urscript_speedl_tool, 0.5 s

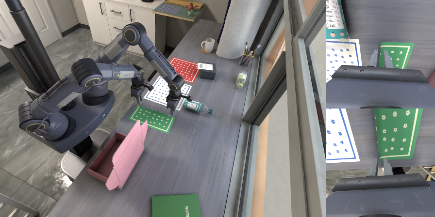R -119 826 791, 0 100 0, -38 1 -93, 16. L 91 828 707, 1 100 -1, -42 0 -91, 16. Base. Camera 891, 3 75 66, 100 -4 0

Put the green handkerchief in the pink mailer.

speedl(in_tool([0.033, 0.180, -0.051, 0.00, 0.01, -0.92]), a=5) # right
rq_move(218) # right
speedl(in_tool([-0.038, 0.005, -0.053, 0.00, 0.01, 0.93]), a=5) # left
rq_move(218) # left
set_base([0.000, 0.000, 0.000])
